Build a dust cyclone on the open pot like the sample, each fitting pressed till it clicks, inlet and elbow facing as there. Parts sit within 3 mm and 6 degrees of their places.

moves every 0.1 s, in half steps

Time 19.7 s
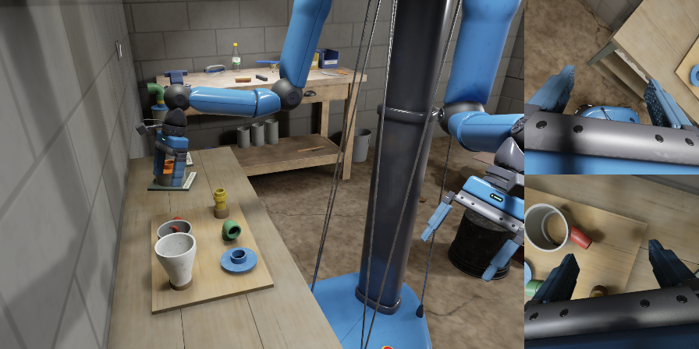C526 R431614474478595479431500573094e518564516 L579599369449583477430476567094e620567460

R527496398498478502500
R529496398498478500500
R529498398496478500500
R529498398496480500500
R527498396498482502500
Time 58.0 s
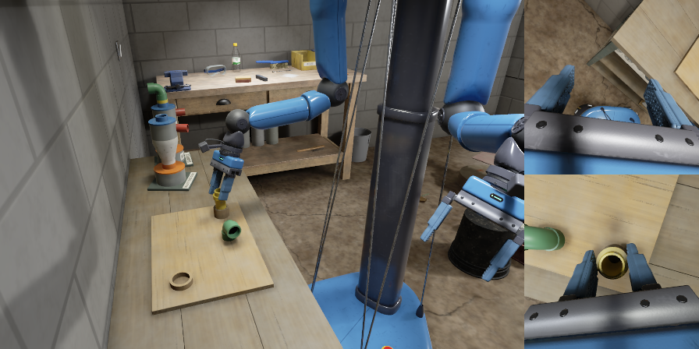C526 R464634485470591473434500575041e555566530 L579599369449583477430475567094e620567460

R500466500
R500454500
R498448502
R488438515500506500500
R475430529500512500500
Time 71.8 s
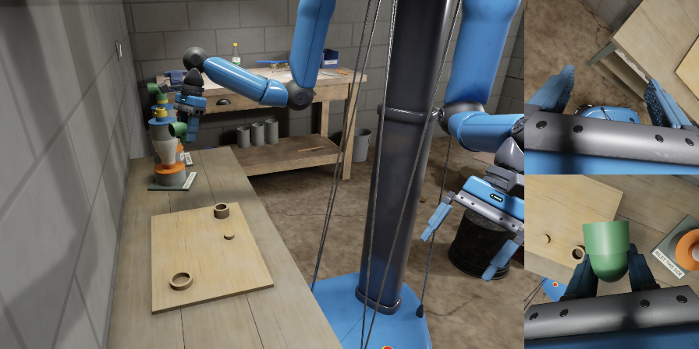C526 R439592506478595478430501571040e526566523 L579599369449583477430475567094e620567460

R449440572500552500500
R448442576500552500500
R448446578500550500500
R448450578502546502500
R450456576502540500500
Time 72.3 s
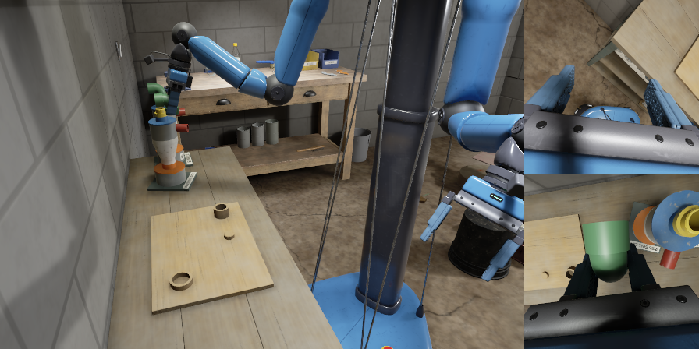C526 R425577527470595490471501596040e511562527 L579599369449583477430475567094e620567460

R455466571500532500500
R466478554500520500500
R476490537502512502500
R488496517
R498498504
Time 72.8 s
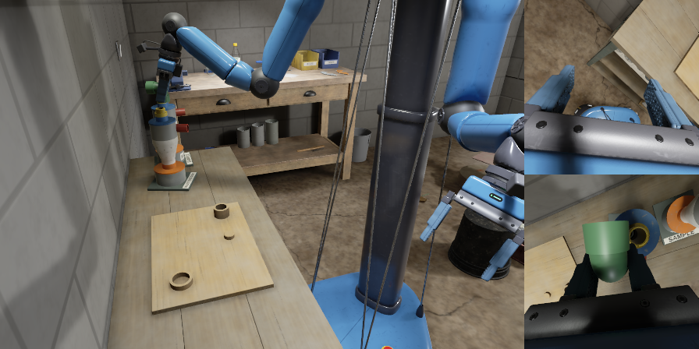C526 R416572540469595497489500599040e501558531 L579599369449583477430476567094e620567460

hold
hold
R490502515500504500500
R477506533498506498500
R471514543498508500500
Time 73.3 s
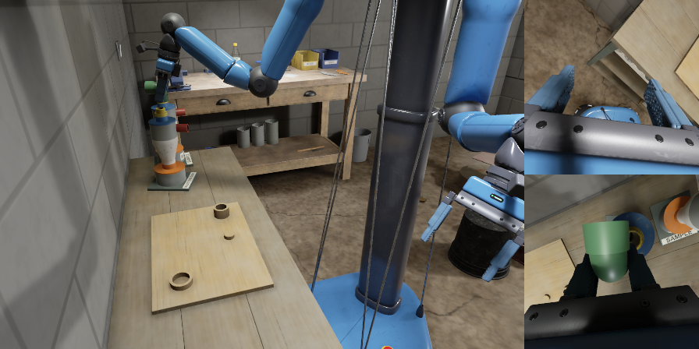C526 R414572544469595497492501600040e499557532 L579599369449583477430475567094e620567460

R469524546500510500500
R479530530
R491528511
R500528502
R502526500
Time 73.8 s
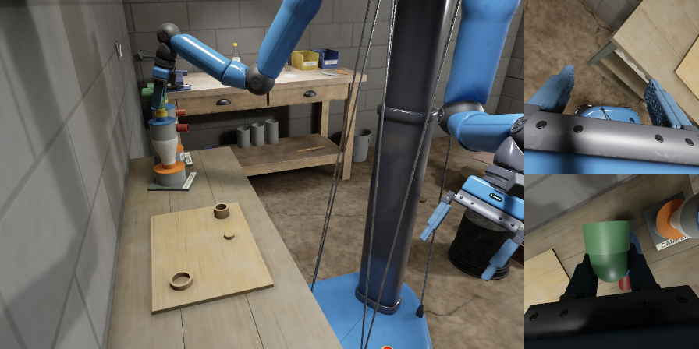C526 R409580551470595498496501600040e498556534 L579599369449583477430476567094e620567460

R502524500
R500520500
R500514500
hold
hold
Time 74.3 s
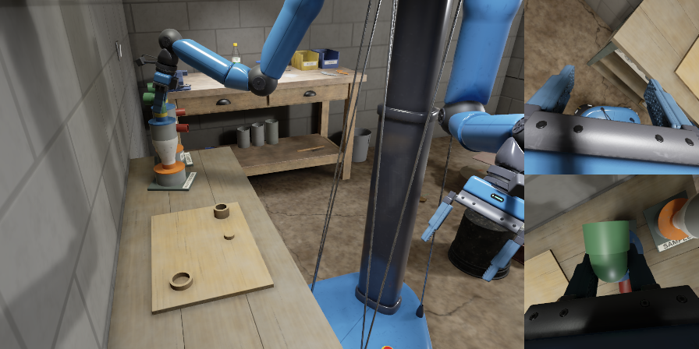C526 R409583551469595498496501600040e500557534 L579599369449583477430475567094e620567460

hold
R500516500
R500524500
R500530500500500496500
R500536500
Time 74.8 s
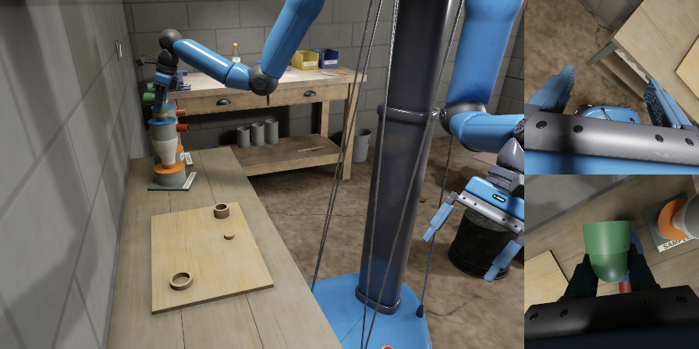C526 R409584551468595498496501600040e500557534 L580599369448582477430475567094e620566460

R498542500
R498544500501500494500
hold
R498542500
R500530500502500496500
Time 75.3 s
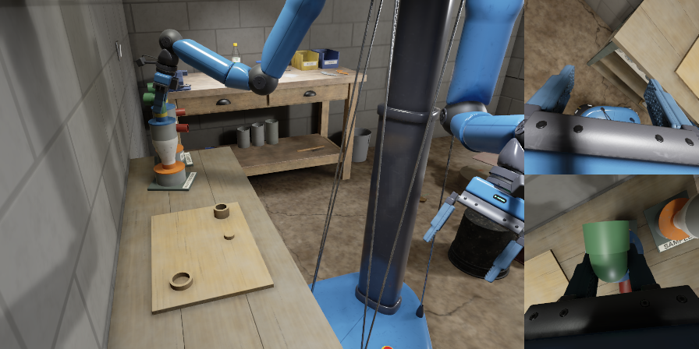C526 R409584550468595498496501600040e499557534 L580599369448582477430475567094e620567460

R500518500
R500506500502500498500
R502496500
R502494500
hold
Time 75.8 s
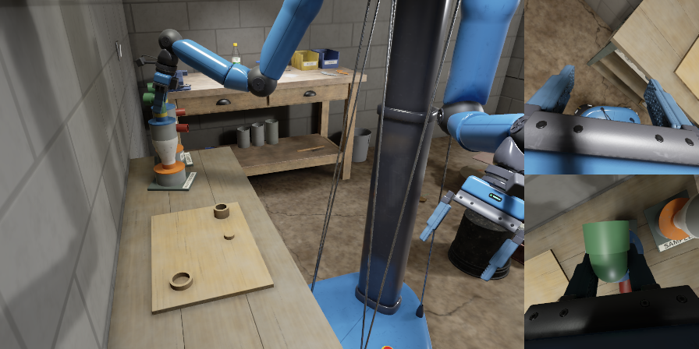C526 R409584551469595497496501600040e500557534 L579599369449583477430476567094e620567460

hold
R502494500502500500526
hold
hold
hold
hold
